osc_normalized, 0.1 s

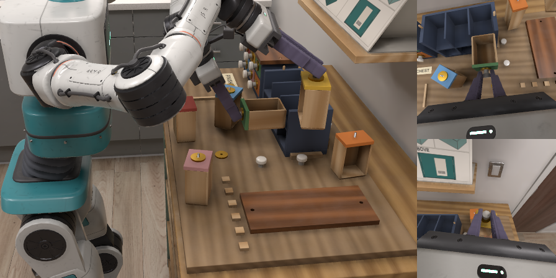R 562 -248 315, 81 -11 -57, -14 -99 -1, 24. L 436 -70 128, 49 5 -87, 5 -100 -3, 23. Base. Camera 209 -1181 724, 13 85 -51, 99 -14 2

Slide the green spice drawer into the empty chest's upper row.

[0.000, 0.000, 0.000, 0.000, 0.000, 0.000, 1.00, 0.014, 0.001, 0.003, 0.000, 0.000, 0.000, 1.00, 0.000, 0.000, 0.000]
